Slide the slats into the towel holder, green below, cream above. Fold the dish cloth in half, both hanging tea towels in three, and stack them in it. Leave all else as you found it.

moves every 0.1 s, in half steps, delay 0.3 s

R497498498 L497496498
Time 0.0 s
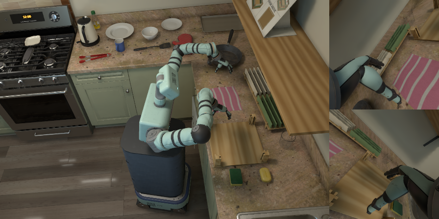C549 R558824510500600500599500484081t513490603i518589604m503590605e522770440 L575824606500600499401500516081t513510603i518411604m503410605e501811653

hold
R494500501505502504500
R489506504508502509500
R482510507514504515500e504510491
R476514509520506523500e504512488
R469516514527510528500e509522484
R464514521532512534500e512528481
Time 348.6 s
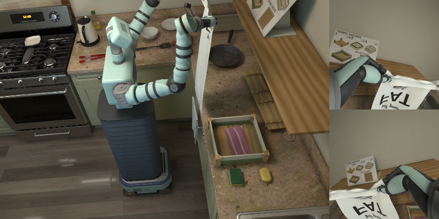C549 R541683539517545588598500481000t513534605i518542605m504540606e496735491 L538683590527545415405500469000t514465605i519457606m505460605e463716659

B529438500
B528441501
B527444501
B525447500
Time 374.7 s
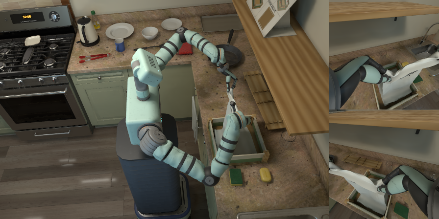C549 R571779467474573563595530505000t513535605i518542605m504539605e530796400 L568779518482574435405471494000t514465605i519457606m505460605e507745604

R529532502 L530532503501500498500
R530532503497500498500 L532530504501502498500
R530532503 L531534506503500500500
R529530502498500499500 L529532504503500500500
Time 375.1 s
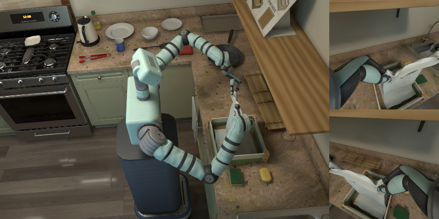C549 R578786468473574561595530506000t513535605i518542605m504539605e530802406 L575786519481575436405470494000t514465605i519457606m505460605e511749602

R529532502496500499500 L529532504
R530532503e502514531 L529532504503500500500
R530530503 L529532504
R530532503498500499500 L530532503
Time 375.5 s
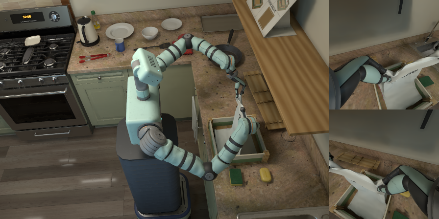C549 R585794469473575560595530506000t513535605i518542605m504539605e530805411 L582794519480576438405470494000t514465605i519457606m505460605e515753599

R530530503497500498500 L530532503501500498500
R529530502 L530532503503500500500
R529530502498500499500 L530530503503500500500
R532532501497500498500 L529532504
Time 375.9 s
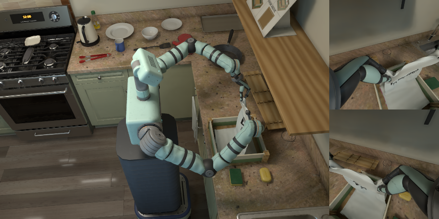C549 R593802470472576558595530506000t513535605i518542605m504539605e530808417 L590802520480576438405470494000t514465605i519457606m505460605e519759595

R532532501497500498500 L529532504503500500500
R529530502 L529530504
R526526502498500499500 L528528503502500497500
R523522502 L523524502502500497500
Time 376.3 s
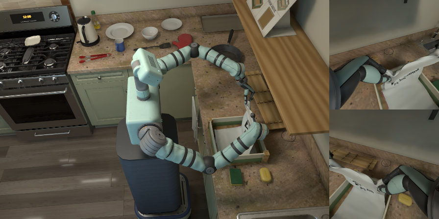C549 R600809471472577557595530506000t513535605i518542605m504539605e531807421 L597809521479577440405470495000t514465605i519457606m505460605e523764590

R522520501 L520522503
R517518500498502499500 L516518502
R513512500 L512512501
R508508499498500499500 L509508502503500500500
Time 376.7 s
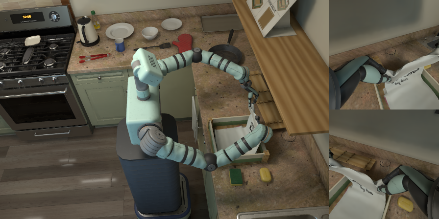C549 R607816472472578556595530507000t513535605i518542605m504539605e532806424 L604816522479578441405471495000t514465605i519457606m505460605e526769585

R506504499 L504506501
R501500498 L502500501
hold
R496496499
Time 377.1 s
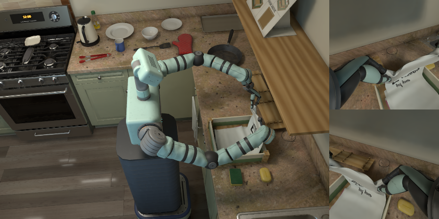C549 R611820472472579555595530506000t513535605i518542605m504539605e533804426 L607820522479579442405470494000t514465605i519457606m505460605e528772581

L496496499
hold
hold
hold
R494500498 L494500501
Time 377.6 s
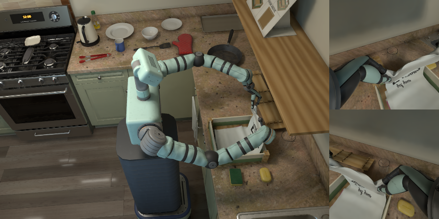C549 R611821472472579555595529506000t513535605i518542605m504539605e533804426 L608821522479579442405471494000t514465605i519457606m505460605e528772580

R490502500497500500500 L490504500
R486506499 L486506499502500501500
R481510498497498500500 L482510501503502502500e503496500
R478514499496498502500 L479514502505502504500
R476518499495498504500 L476516499505502504500
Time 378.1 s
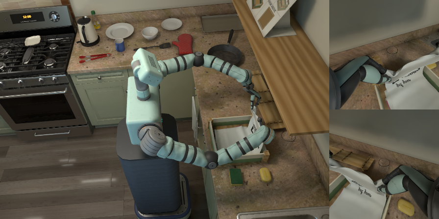C549 R610821472472579554595529506000t513535605i518542605m504539605e533804426 L607822522479579442405471494000t514465605i519457606m505460605e528773581

R473522500495498504500 L471520498505502504500
R470524500495498504500 L468524499505502504500
R467526500493498502500 L467526500508502503500
R466526499492498504500 L467526500506502505500
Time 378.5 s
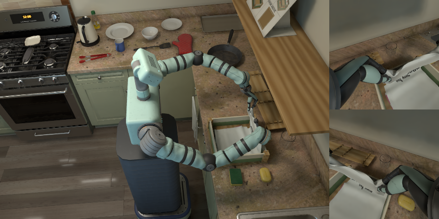C549 R606825472471580552595531506000t513535605i518542605m504539605e531808425 L603825522477580445405469494000t514465605i519457606m505460605e527772583

R466526499494498505500e484522505 L467524498506504505500
R467526500495496504500 L467526498506504505500
R468526499493496502500 L468526499505502504500
R467526500492498504500 L467526500505502504500
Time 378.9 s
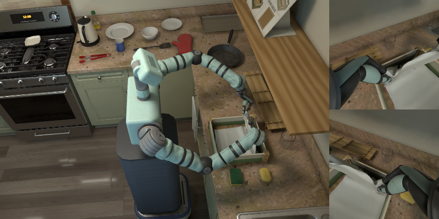C549 R600831472468582547594533505000t513535605i518542605m504539605e527814424 L597832522474582448406466494000t514465605i519457606m505460605e526773585

R467524500494498505500 L467524500506502505500
R468526499494496505500 L468524499506504505500
R468526499495496504500 L468526499506504505500
R466524499492498504500 L467526498508504506500
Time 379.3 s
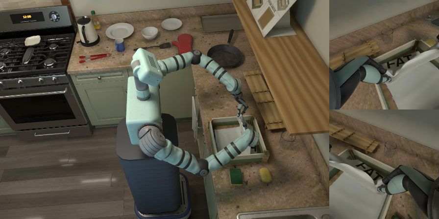C549 R592839473465584542593536505000t513535605i518542605m504539605e522819424 L589839522470583453407463494000t514465605i519457606m505460605e525774587

R466524499492498504500 L465524496509504504500
R467524498492496504500 L465522496508504503500
R467522498491496506500 L465522496508504506500
R466522499491496506500 L464522498508504506500
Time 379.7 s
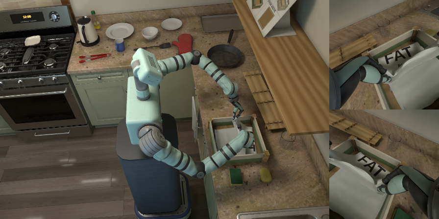C549 R585845473462585537592539505000t513535605i518542605m504539605e518824423 L582845521466584458408460495000t514465605i519457606m505460605e524775588

R464524498491496506500 L467522498508504506500
R464522498492496504500 L465522496508504506500
R464522498492496504500 L465520496508504506500
R465520496494496505500 L465518496506504505500
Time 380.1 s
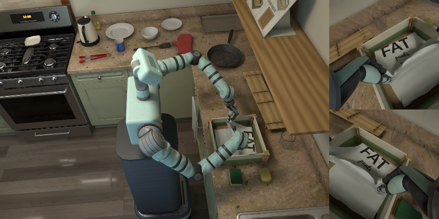C549 R578851473458585531590543505000t513535605i518542605m504539605e514827422 L575851521462585464410457495000t514465605i519457606m505460605e524776588

R468516496494496505500 L467516498505504504500
R470512497 L468514499505502504500
R474510498498498503500 L473510500
R480508497498498503500 L478506499503502502500
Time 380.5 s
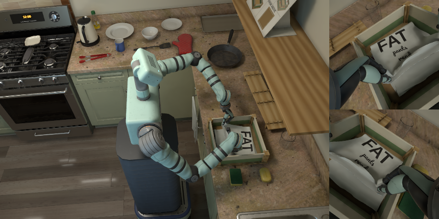C549 R570856472454585525589546505000t513535605i518542605m504539605e510830421 L567856520457585469411454495000t514465605i519457606m505460605e524777587

R484504498 L484504501
R488502496497500500500 L488502499
L493500500
hold
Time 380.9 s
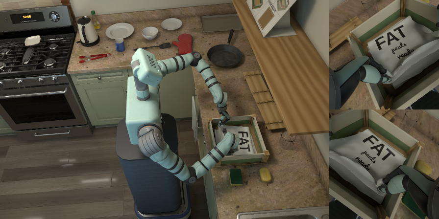C549 R565859472453585523588548505000t513535605i518542605m504539605e507833421 L562859520456585472412452495000t514465605i519457606m505460605e524778588

hold
R498498499 L499498502
R496500499500498500500 L496500502502500501500
R494502498499498502500 L494502501
R494504498 L493504500502502501500
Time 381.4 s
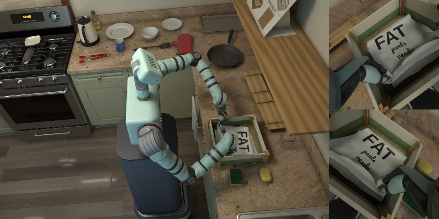C549 R564859472452585522588548505000t513536605i518542605m504539605e506833420 L561860520455585472412452495000t514465605i519457606m505460605e524778588

R493506500496498502500 L493504500503502502500
R491506498 L493504500504502501500
R491504498499498502500 L493504500
R494502498499498502500 L493504500502502501500
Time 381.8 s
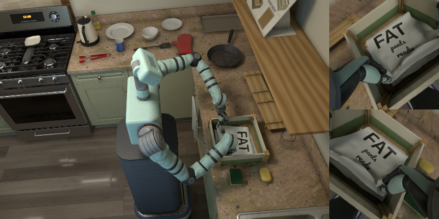C549 R563861472451585521587549505000t513536605i518542605m504539605e505833420 L560861520454585473413451495000t514465605i519457606m505460605e524779587

R497500498
hold
R498498499
hold
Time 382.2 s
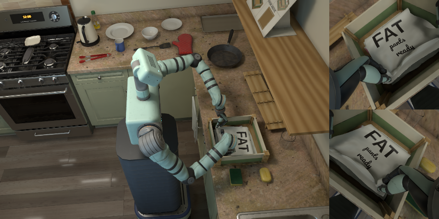C549 R562862472450585519587550506000t513536605i518542605m504539605e505834420 L559862520453585475413450495000t514465605i519457606m505460605e524779587

Rt503524489i497483492m500492496 Lt502475488i497517492m499507496
Rt501513494i498492496m500499498 Lt501486493i498508496m499500498
Rt500497498i499507500m499509499 Lt500502498i499496499m500491500
Rt499490500i499513501m499513500 Lt500510499i500490499m500486500
Rt499488500i500511499m499514500 Lt499512500i499490499m501487500
Lm500493500
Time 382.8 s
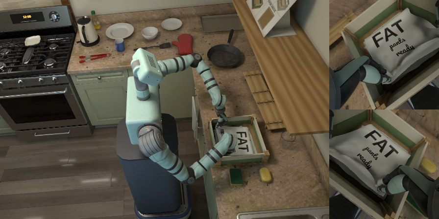C549 R562862472450585519587550506000t513535605i518543606m505540606e505834421 L559863520453585475413450495000t513465605i518456606m502460605e524779587

Rt500496500i500501499m500503500 Lt500504500i500498500
Rt500499500
Rm500499500 Lt500499500m500501500
hold
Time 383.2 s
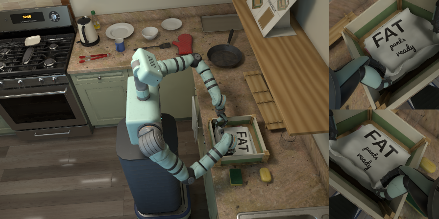C549 R562862472450585519586550506016t512526604i518554605m504554605e505834420 L559862520453585475413450495016t513475604i518446605m503446605e524779587

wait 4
L500498500
hold
L498496499
hold
hold
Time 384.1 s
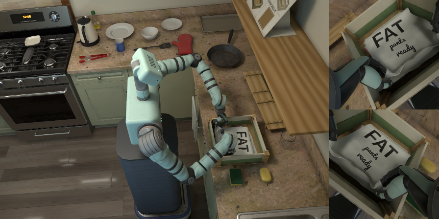C549 R562862472450585519586550506017t512524604i518554605m504554605e505834420 L559862520453585475413450495016t513475604i518446605m503447605e524779587

R496492499 L494494501
R492488497 L492488501499498502500
R489482494502502501500 L487482500
R486478495502502504500e498502503 L484478501498498503500
R485472494502502504500 L483472502
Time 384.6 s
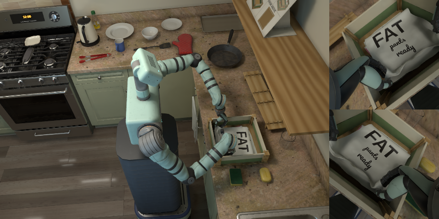C549 R561862472450585519586550506017t512524604i518554605m504554605e505834420 L559862520453585475413450495016t513475604i518446605m503447605e524779587

R483468492503504502500 L482468504496498502500
R483466492503504502500 L482466507496498502500
R484464491504502501500 L484464505496498502500e492476514
R487464490504502501500 L485464506494498501500e491476516
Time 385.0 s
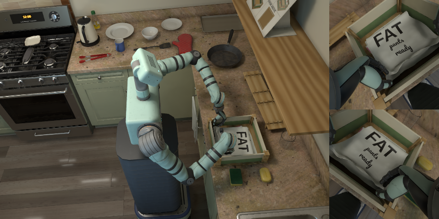C549 R559857470449583521586551505017t512525604i518554605m504554605e504834420 L556857520452583473414449494016t513475604i518446605m503447605e523776589

R490464490504502501500 L488464506496498499500
R496464492504502498500 L494464505498498496500
R502460494502500494500 L502460504498498493500
R505462496502500491500 L508462503499500492500
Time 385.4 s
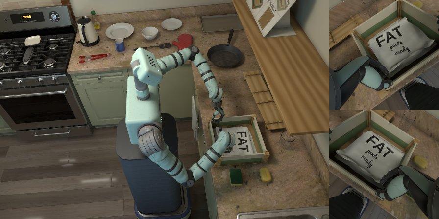C549 R556850469449582524586552505017t512525604i518554605m504554605e504833416 L553850522452582469415448495016t513475604i518446605m503447605e521771594

R510464497502500491500 L508462503502500491500
R511464498500500490500e522478481 L508462503502500491500
R510464497500500490500 L509464502500500490500
R507468498502500491500 L509468502500500493500
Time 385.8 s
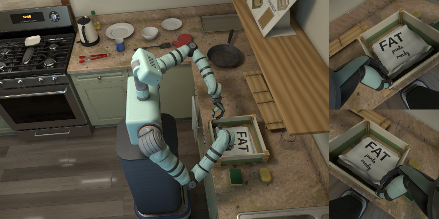C549 R557843468453584527588548505017t512525604i518554605m504554605e507831413 L553843523456584468412452495016t513475604i518446605m503447605e519766597

R506474499502500494500 L506472502500500493500
R504478498501500496500 L503480500
R503484500500500497500 L502486501500500497500
R500492500
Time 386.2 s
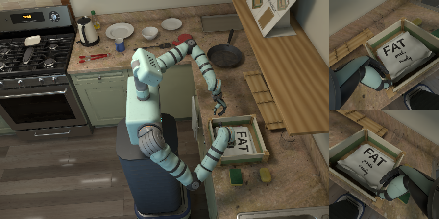C549 R560835468459587527591541505017t512525604i518554605m504554605e511827410 L556835524463587468409459494016t513475604i518446605m503447605e517761598

L498496499
hold
hold
hold
B498504500
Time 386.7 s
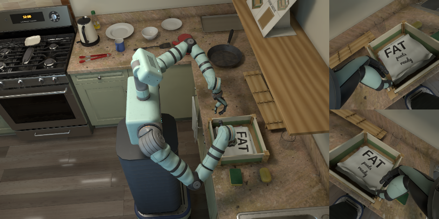C549 R561833468461588527592539505017t512525604i518554605m504554605e513825409 L557833524464588468408461494016t513475604i518446605m503447605e517760598

B494511500
B490519500
B487526500
B483534500
B479540501
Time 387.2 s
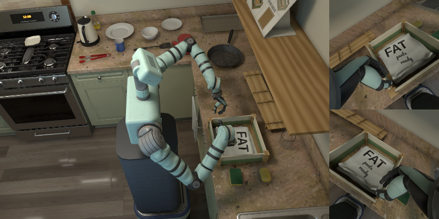C549 R559833469460588528592540505017t512525604i518554605m504554605e511825411 L556833525464588469408460494016t513475604i518446605m503447605e515760601

B476545501
R497496500 B474551500
B472555500
B471557501
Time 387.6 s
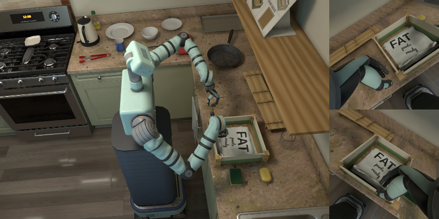C549 R551833483461588527592539505017t512525604i518554605m504554605e503825425 L548833540464588468408461494016t513475604i518446605m503447605e507760615

B470559501
B469561500
B469560500
B469559501
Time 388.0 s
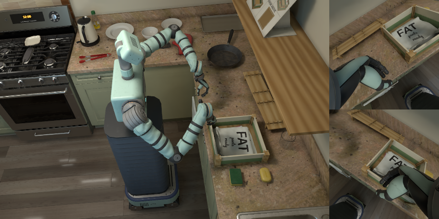C549 R535833510461588527592539506017t512525604i518554605m504554605e490825448 L532833566464588468408461494016t513475604i518446605m503447605e493760638

B470557501
B472554500
B475550500
B477545501
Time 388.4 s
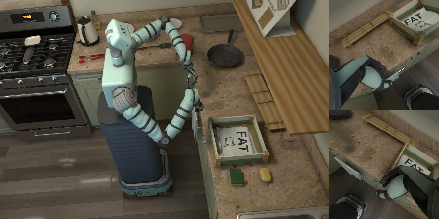C549 R520833536461588527592539506017t512525604i518554605m504554605e474825474 L516833593465588468408461494016t513475604i518446605m503447605e478760664

B480539501
B483533500
R500498493501500498500 B487526500
B491518500
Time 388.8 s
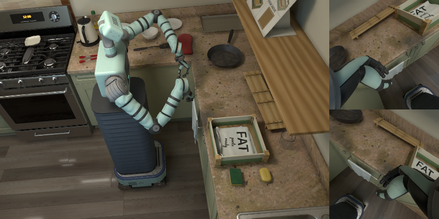C549 R509832555461588527592539506017t512525604i518554605m504554605e461825496 L505833612465588468408461494016t513475604i518446605m503447605e465760685

B495510500
R500500493
hold
hold
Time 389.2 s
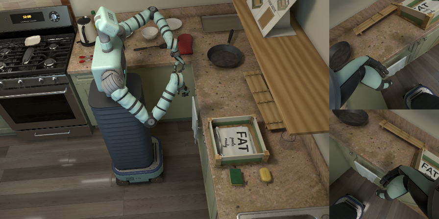C549 R502832568461588527592539506017t512525604i518554605m504554605e454825507 L498833624465588467408461494016t513475604i518446605m503447605e458760696

hold
hold
R495500504501502498500t500497500i500503500m500503500 L495502506497498498500t500503500i500498500m500497500
R498508503507504498500t500494500i500506500m500506500 L498508509494496495500t500506500i500494500m500494500
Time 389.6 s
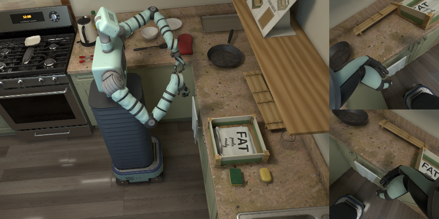C549 R502833567461588527592539506017t512525604i518554605m504554605e454825508 L498833623464588468408460494016t513475604i518446605m503447605e457760698

R500514503511508496500 L501514508491492496500
R503520502514510495500 L502520507488490493500
R503526502518512493500 L502528511484490491500
R502532504519514492500e445542526 L502532517481488488500
